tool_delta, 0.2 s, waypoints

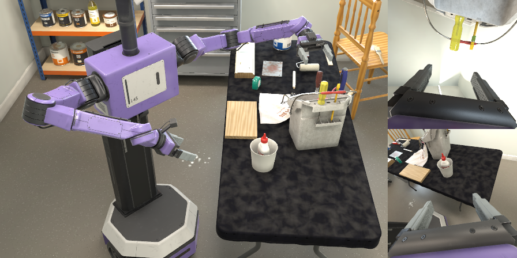R -79 1112 1265, 68 65 34, 46 0 -89, 94. L 460 967 1627, 18 20 -96, 98 0 18, 94. Camera 2139, -3 63 78, 100 4 0

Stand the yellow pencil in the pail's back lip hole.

done
